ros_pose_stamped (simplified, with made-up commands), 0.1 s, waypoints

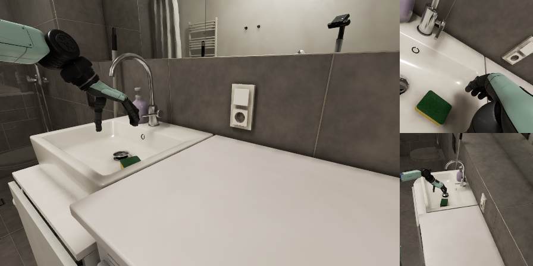R 498 366 1001, 0 0 -100, 96 -26 0, 86, tips 15 -4 125, 21 97 125, 4 97 125, -13 98 122, -28 98 106. Camera 187 -201 1171, 75 58 -32, 61 -79 0
pose: {position: {x: 0.4976, y: 0.3659, z: 1.0007}, orientation: {x: 0.795, y: 0.607, z: 0.001, w: 0.002}}
gripper: {position: 0.0855}
thumb: {thumb_x: 0.0147, thumb_y: -0.0036, thumb_z: 0.1246}
index: {index_x: 0.0209, index_y: 0.0968, index_z: 0.1250}
middle: {middle_x: 0.0036, middle_y: 0.0972, middle_z: 0.1252}
ring: {ring_x: -0.0127, ring_y: 0.0976, ring_z: 0.1216}
little: {little_x: -0.0277, little_y: 0.0975, little_z: 0.1059}

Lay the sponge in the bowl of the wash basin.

finished: true
